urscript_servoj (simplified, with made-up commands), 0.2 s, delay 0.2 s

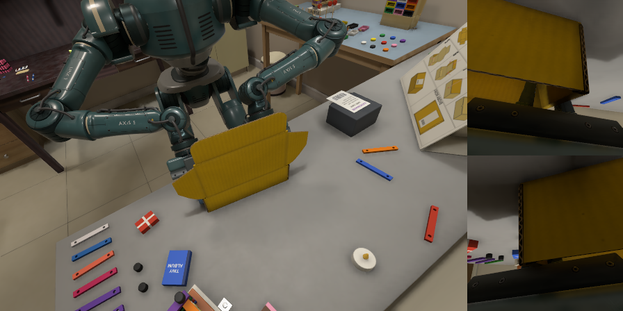R joints 67 36 -89 108 29 -75 79, 527 -118 726, 63 -1 -77, -2 100 -3, 8. L joints 69 32 -90 106 32 -79 82, 526 96 734, 61 3 -79, -2 100 2, 27. Torso joints 253. Base. Camera 872 -94 1198, -68 15 -72, 35 93 -14
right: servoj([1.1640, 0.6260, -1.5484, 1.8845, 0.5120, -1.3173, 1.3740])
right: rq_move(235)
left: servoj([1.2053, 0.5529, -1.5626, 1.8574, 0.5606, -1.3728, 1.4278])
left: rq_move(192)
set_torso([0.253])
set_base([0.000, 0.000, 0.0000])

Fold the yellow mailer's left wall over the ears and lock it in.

right: servoj([1.1463, 0.6120, -1.5771, 1.8743, 0.4358, -1.3235, 1.3978])
right: rq_move(255)
left: servoj([1.2059, 0.5481, -1.5641, 1.8455, 0.5709, -1.3739, 1.4147])
set_base([0.000, 0.000, 0.0003])
